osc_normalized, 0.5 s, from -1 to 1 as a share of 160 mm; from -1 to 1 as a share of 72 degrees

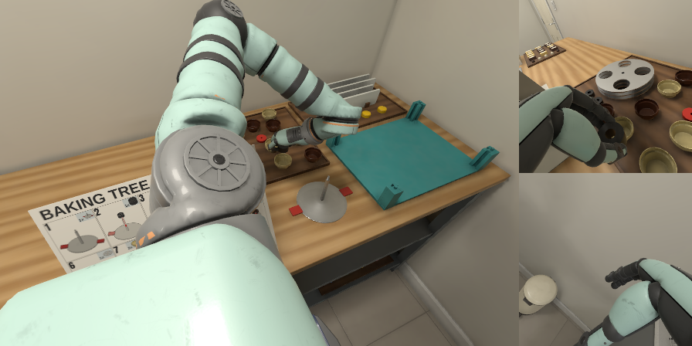R 402 -541 383, 0 0 -100, 100 0 0, 81, tips 13 -10 103, 18 89 104, 3 90 105. L 281 520 150, 13 48 -87, 97 -25 0, 25, tips 13 -20 105, 18 -56 106, 3 -57 105. Base. Head 67 48. Camera 35 72 614, 24 61 -75, 92 -39 -2

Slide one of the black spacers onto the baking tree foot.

[0.001, -0.002, 0.000, 0.000, 0.000, 0.000, -1.00, 0.000, 0.000, 0.000, 0.000, 0.000, 0.000, 0.000, 0.000, 0.000, 0.353, -0.632, 0.039, 0.004, 0.000, 0.005, 0.75, 0.000, 0.000, 0.000, 0.000, 0.000, 0.000, 0.000, 0.000, 0.000, 0.000, 0.000, 0.000, 0.000, 0.000]
